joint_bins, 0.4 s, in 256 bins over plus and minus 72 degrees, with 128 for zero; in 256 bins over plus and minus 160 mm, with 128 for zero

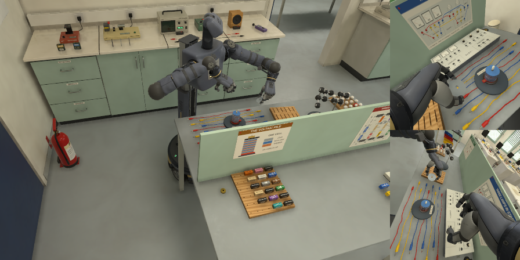R joints 133 76 -93 131 -67 76 -150, 358 -210 349, -6 9 -99, 84 54 0, 40, tips 15 9 116, 15 85 117, 7 43 74, -10 40 66, -22 39 60. L joints 62 40 -50 112 83 -78 19, 471 71 189, -25 -18 -95, -66 75 3, 30, tips 15 -15 125, 15 -75 125, 6 -45 64, -10 -42 58, -21 -41 52. Torso joints 711. Base. Camera 1008 -1283 1238, -45 56 -70, 76 65 3

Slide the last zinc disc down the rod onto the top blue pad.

128 128 128 128 128 128 128 107 128 128 128 128 128 128 128 128 128 128 128 128 128 128 128 116 116 128 125 136 139 138 39 128 128 128 128 128 128 128 128 128 128 128 128 128 128 128 128 128 128 128
